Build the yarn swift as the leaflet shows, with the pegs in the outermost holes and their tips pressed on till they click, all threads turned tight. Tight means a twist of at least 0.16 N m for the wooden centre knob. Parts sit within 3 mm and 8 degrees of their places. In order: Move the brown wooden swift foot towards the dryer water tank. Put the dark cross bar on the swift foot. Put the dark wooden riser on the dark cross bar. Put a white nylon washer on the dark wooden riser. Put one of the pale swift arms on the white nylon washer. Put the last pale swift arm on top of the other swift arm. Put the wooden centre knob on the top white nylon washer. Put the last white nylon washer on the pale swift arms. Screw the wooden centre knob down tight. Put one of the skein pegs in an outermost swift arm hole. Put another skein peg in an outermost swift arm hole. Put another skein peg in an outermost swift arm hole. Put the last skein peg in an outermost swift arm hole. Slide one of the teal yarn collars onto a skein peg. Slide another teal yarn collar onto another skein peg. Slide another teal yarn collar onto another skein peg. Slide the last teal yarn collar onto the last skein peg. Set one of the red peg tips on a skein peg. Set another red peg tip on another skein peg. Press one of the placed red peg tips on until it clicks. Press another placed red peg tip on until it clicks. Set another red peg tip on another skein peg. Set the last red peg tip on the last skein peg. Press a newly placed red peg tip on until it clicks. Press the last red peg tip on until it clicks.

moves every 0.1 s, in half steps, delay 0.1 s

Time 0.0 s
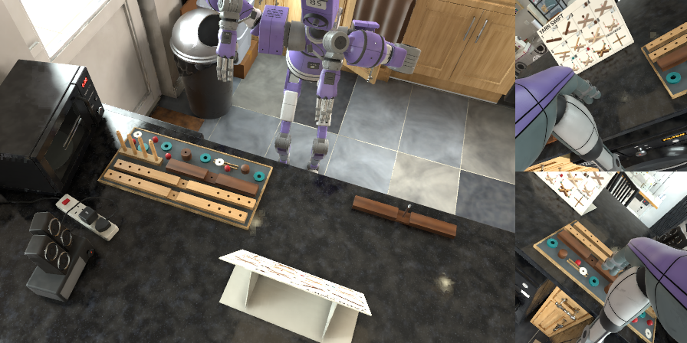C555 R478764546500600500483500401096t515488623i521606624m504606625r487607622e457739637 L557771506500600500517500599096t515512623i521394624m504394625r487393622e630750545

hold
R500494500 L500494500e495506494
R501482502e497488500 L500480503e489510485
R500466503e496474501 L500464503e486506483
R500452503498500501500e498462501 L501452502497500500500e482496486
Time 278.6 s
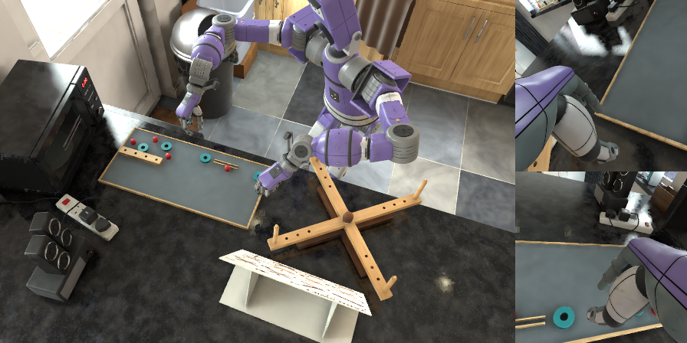C555 R445801504520595477425500434016t515525625i515568625m506544574r490540566e469766604 L509806445497600506587500550031t515485624i515421626m506456574r490460566e606743444

L420524567511498509500e421504510
L422526569513498508500e422516515
L423522568513500508500e424520518
L423520568514500509500e426522521
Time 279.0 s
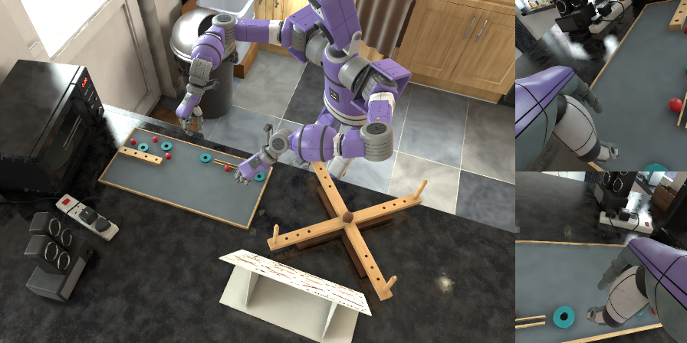C555 R445801504520595477425500434016t515525625i515568625m506544574r490540566e469766604 L491811460491598516586499550031t515485624i515421626m506456574r490460566e587744446

L420520567513500511500e426522527
L423530568513500508500e425534529
L422522569511498509500e429532534
L423524568511498509500e429536539
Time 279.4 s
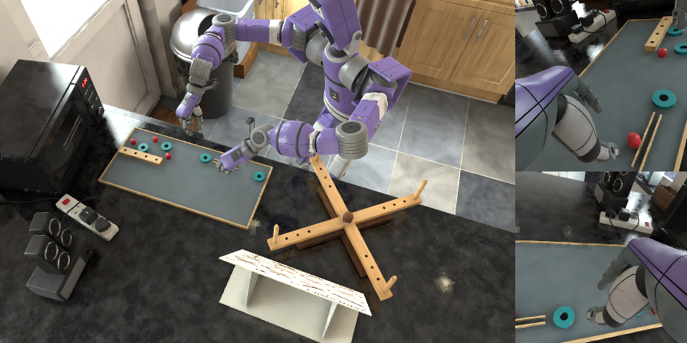C555 R445801504520595477425500434016t515525625i515568625m506544574r490540566e469766604 L474816476486596526586499550031t515485624i515421626m506456574r490460566e571749452

L424522565513500508500e434536542
L432520556511500509500e443534541
L448516545507498507500e459526535
L468512528505498504500e473518524
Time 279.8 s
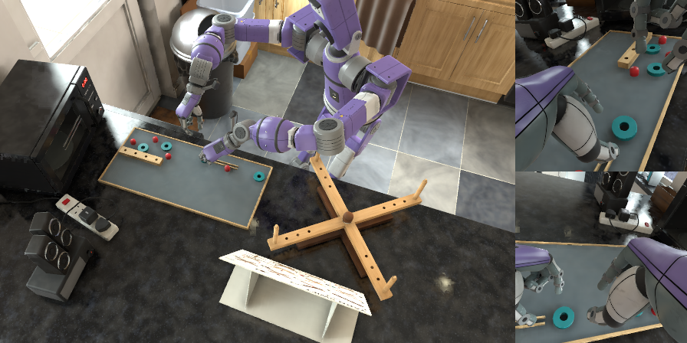C555 R445800504520595477425500434016t515525625i515568625m506544574r490540566e469766604 L457821490480592534586500551031t515485624i515421626m506456574r490460566e556757461

L484504512502500503500
hold
hold
hold
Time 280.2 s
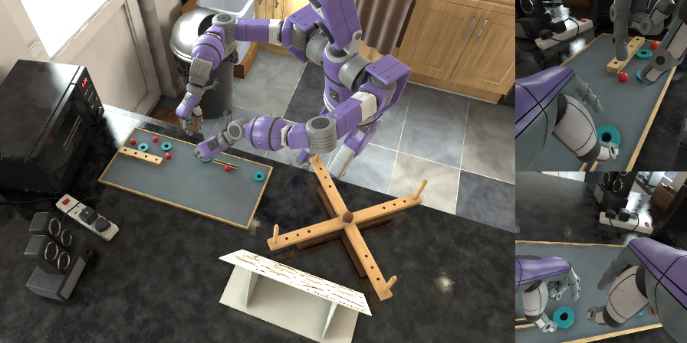C555 R445801504520595477425500434016t515525625i515568625m506544574r490540566e469766604 L452822494478591536586500551031t515485624i515421626m506456574r490460566e553759464

hold
L499516498
L499530498
L500532500
L500524500
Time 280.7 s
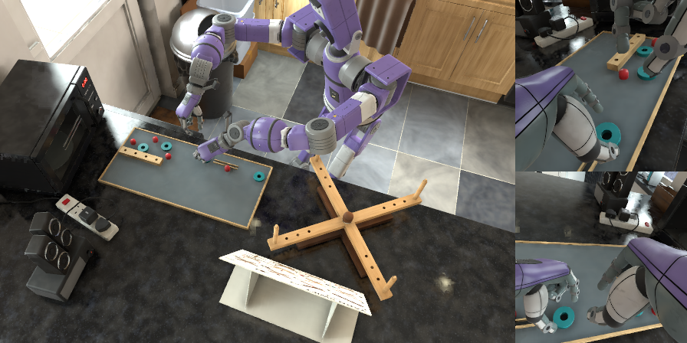C555 R445801504520595477425500434016t515525625i515568625m506544574r490540566e469766604 L452825494478591536586500551031t515485624i515421626m506456574r490460566e552761465

L500522500
L500520500
L500512500
L500504500
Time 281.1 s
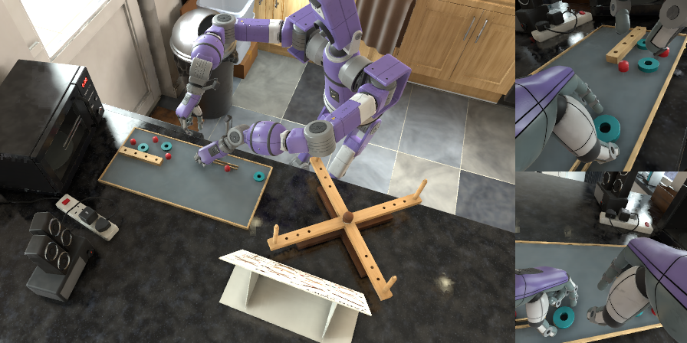C555 R445801504520595477425500434016t515525625i515568625m506544574r490540566e469766604 L452830494478591536586500551031t515485624i515421626m506456574r490460566e552765465

hold
Lt500494500i500505500
Lt499494500
hold
Lt499495500i500506500
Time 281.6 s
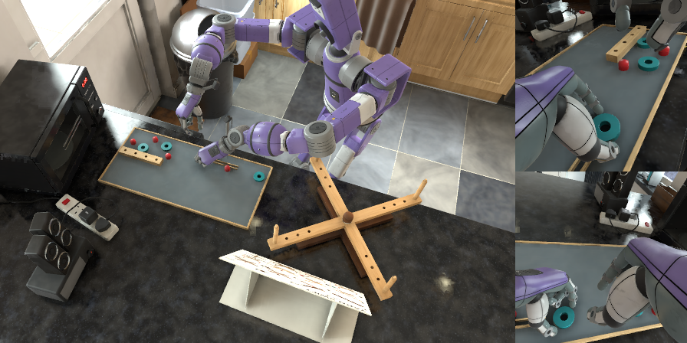C555 R445801504520595477425500434016t515525625i515568625m506544574r490540566e469766604 L452831494478591536586500551027t516483624i515424626m506456574r490460566e552765465

hold
Lt499495500i500506500
Lt499496499i500504499
Lt500489498i501511498m500500498r500500498
Lt500482495i502517495m500500497r500500497
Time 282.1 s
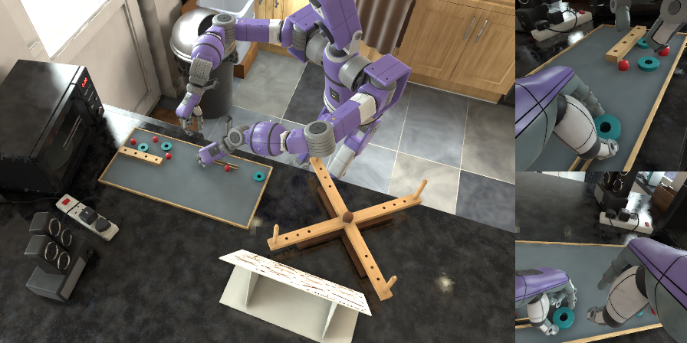C555 R445801504520595477425500434016t515525625i515568625m506544574r490540566e469766604 L452831494478591536586500551023t516481625i515428626m506456574r490460566e552765465

Lt500480495i502518495m500500497
Lt500480495i502519495m500500497r500500497
Lm500500497r500500497
Lm500500497
Lm500500497r500500497
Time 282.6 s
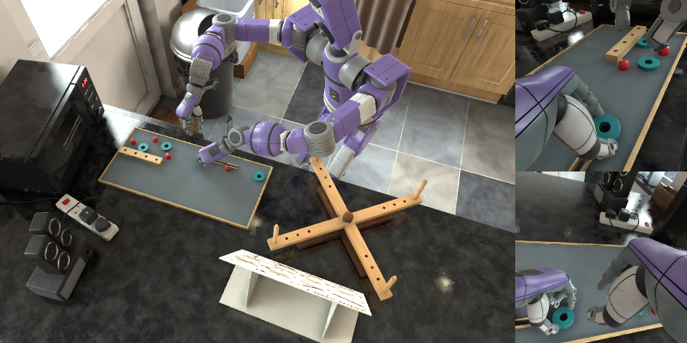C555 R445801504520595477425500434016t515525625i515568625m506544574r490540566e469766604 L452831494478591536586500551021t516479624i515429625m507456569r490460562e552765465

hold
L500498497m500500497r500499497
L504490495
R506502495t501494499i500505500 L512478486499500498500t501483497i502516496m500500497r500499498
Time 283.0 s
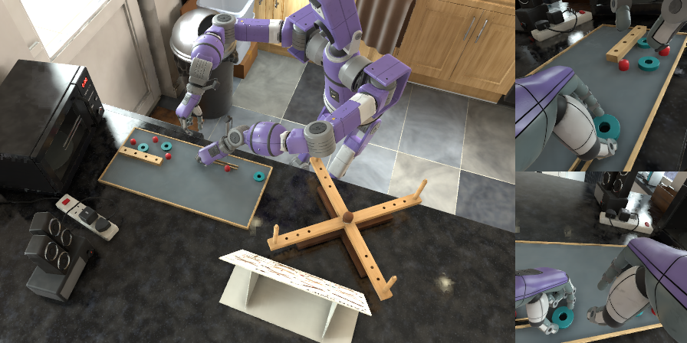C555 R445801504520595477425500434016t515525625i515568625m506544574r490540566e469766604 L453830494478591536586500551021t515479624i515429625m507456566r490459558e552765465

R519506492499498498500t501489499i500511500 L526466471496500498500t501489498i502510498m500499498r500499498e521466478
R539514482499496498500t500490500 L544464458493500497500t500491499i501508499e535460467
R558522471499496498500 L561466448491500494500t500490498i501509498m500499499r500499499e554458459
R572526463496494498500 L572468438490500493500i501510498e563458457
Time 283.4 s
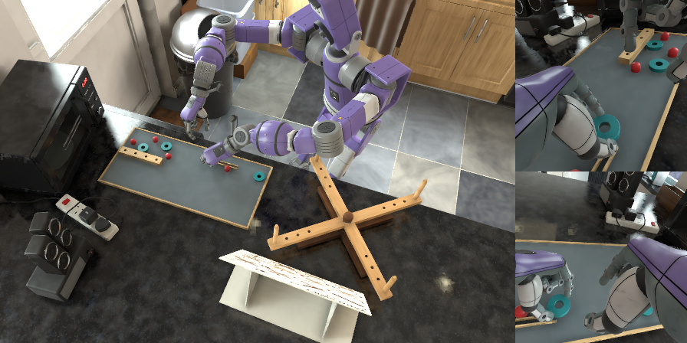C555 R451803501521595477426500433030t515516624i515578625m506544574r490540566e469767603 L460824487480592533586501551023t515480624i515428626m507455563r490458556e557759460

R578530458496494495500t500499500 L576474435489500491500t501488498i502512497e565464460
R580530460496494495500 L576474435489502491500t501486497i502514497e570464464
R581530459496492495500 L578474434487502492500t501484497i502516496
R581530459496492495500 L578474437486500491500t502482496i502517496
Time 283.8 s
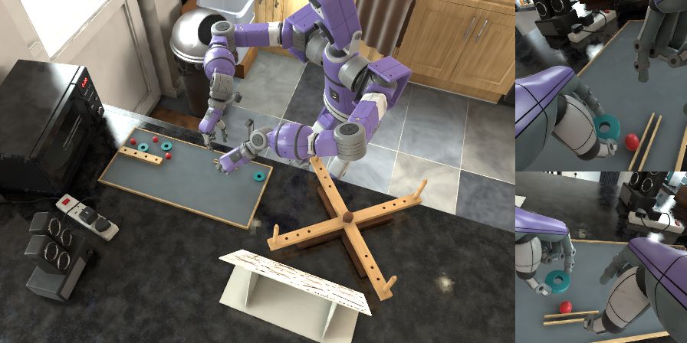C555 R466808493524594476429500430032t515514624i515579625m506544574r490540566e469770598 L475818474484596525586501551022t515480624i515429625m507455563r490457556e572750451

R581530459495494496500 L578474437487500489500t502480495i503519495
R581530459496494498500 L576474435489502491500e572472483
R580530460498494497500 L576474435487502492500
R578530461496494495500e508522450 L576472435486500491500i502519495
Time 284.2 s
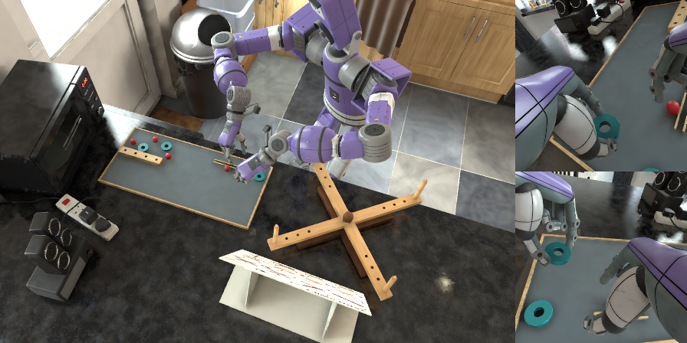C555 R487816483529592474433500426032t515514624i515579625m506544574r490540566e469775588 L494812458491599514586501550022t516479624i516429625m507455563r490457556e589745446

R575528461496494495500e511522450 L578474437487500489500
R563522467498494497500e511522457 L576474438489500491500
R544516478497496500500e509516471 L570476440490500493500
R526512488499498498500 L560482449490500493500t501484497i501516496
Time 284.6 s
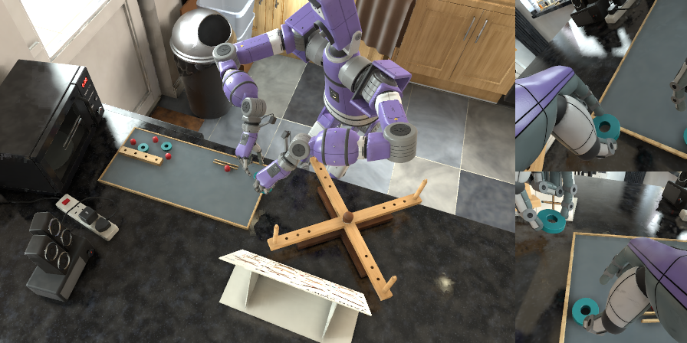C555 R500821475532591474436500423032t515514624i515579625m506544574r490540566e472780578 L509806445496600506586501550022t516479624i516429625m507455563r490457556e606742444

L540486466491500494500t502482496i502518495
L523492481t502484497i502516496
Lt501489498i501511498r500499500
R500500500 Lt500491499i501509499
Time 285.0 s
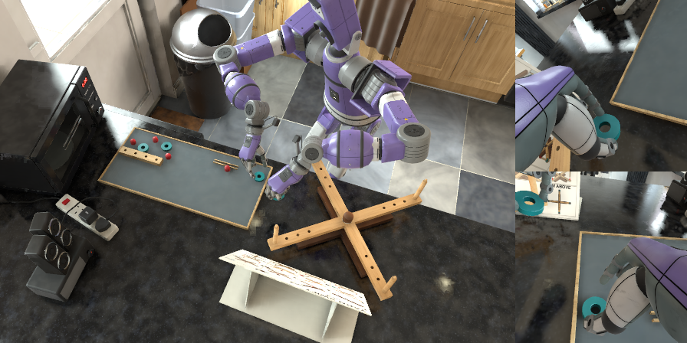C555 R504822474533591474437500423032t515514624i515579625m506544574r490540566e472782575 L520803437500600500586500550022t516479624i515429625m507455563r490457556e615743444

L499500498
hold
R500508500 L500500500i501509498
R500524500
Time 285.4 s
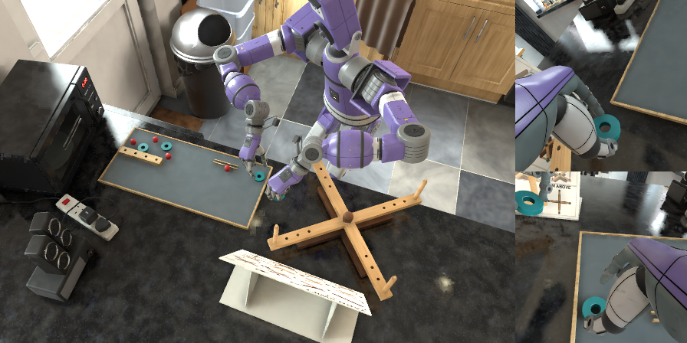C555 R504822474533591474437500423032t515514624i515579625m506544574r490540566e472782575 L520803436500600500586500550023t516480625i515429626m507455563r490456556e616743444

R500530500
R500526500498500501500
R500524500
R498522501
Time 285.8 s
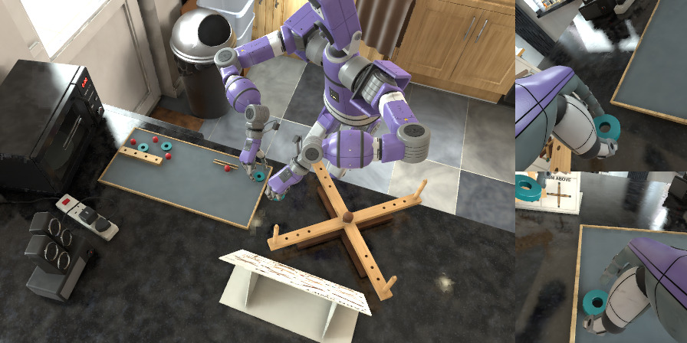C555 R504828474533591473437500422032t515514624i515579625m506544574r490540566e473785576 L520803436500600500586500550023t516480625i515429625m507455563r490456556e616743444

R500516500
hold
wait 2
Rt500505500i500495500 L500500500
hold
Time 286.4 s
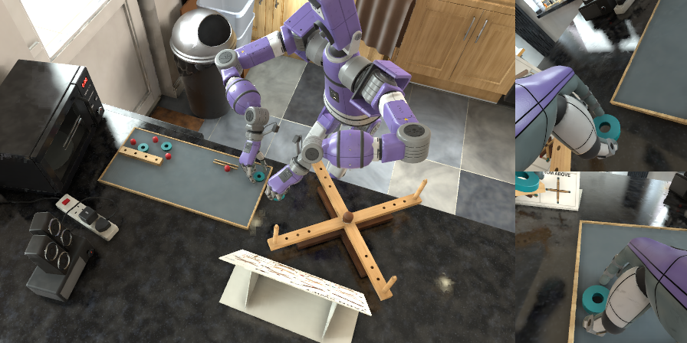C555 R504831474533591473437500423032t515514624i515579625m506544574r490540566e474787576 L520803436500600500586500550023t516480625i515429625m507455563r490456556e616743444

R500502500t500505500
Rt500505500i500496500
Ri500496500
Rt500505500i500496500
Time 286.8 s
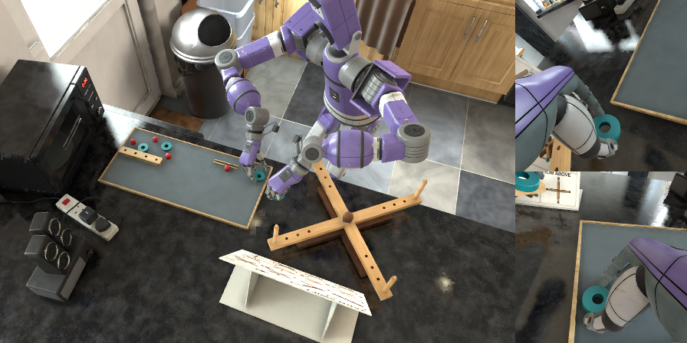C555 R504831474533591473437500423026t516518625i515573625m506544574r490540566e474787576 L520803436500600500586500550023t516480625i515429625m507455563r490456556e616743444

Rt500501500i500501500
Rt500507499i501494499m500500499r500500499
Rt500514497i501487497m500500497r500500497
Rt501520496i502482496
